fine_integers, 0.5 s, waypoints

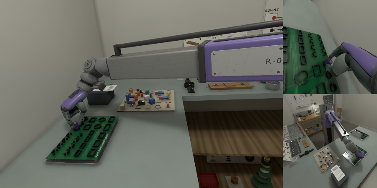R 859 3 42, 4 6 -100, 53 85 7, 0, tips 13 36 120, 19 62 122, 7 33 70, -8 29 64, -17 31 56. Base. Camera 381 432 376, 37 -85 -38, -93 -36 -10
85932,290,4214,8526,29947,1015,0,1251,3617,12041,1940,6222,12220,670,3258,6973,-761,2878,6415,-1689,3133,5646,0,0,0

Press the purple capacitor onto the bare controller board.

86122,408,4782,8539,29946,1017,0,1562,3907,11952,1584,6571,12227,670,3558,8573,-852,3074,7604,-1784,3234,6979,24,8,-1
